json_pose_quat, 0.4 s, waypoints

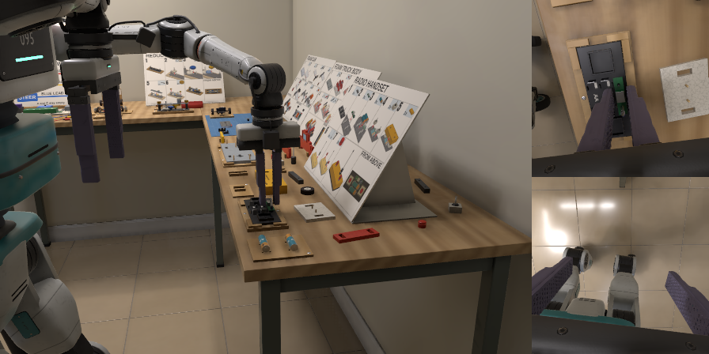R 279 -80 193, 0 0 -100, 0 -100 0, 128. L 550 154 37, 0 0 -100, 99 16 0, 19. Base. Camera 536 -840 401, 1 95 -30, 100 -1 -2
{"right": {"position": [0.279, -0.080, 0.193], "rotation": [0.001, -1.000, 0.000, 0.000], "gripper": 0.128}, "left": {"position": [0.550, 0.154, 0.037], "rotation": [0.001, 0.649, 0.761, 0.002], "gripper": 0.019}, "base": [0.000, 0.000, 0.000]}

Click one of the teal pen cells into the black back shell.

{"left": {"position": [0.550, 0.154, 0.051], "rotation": [0.000, 0.649, 0.761, 0.000], "gripper": 0.025}}
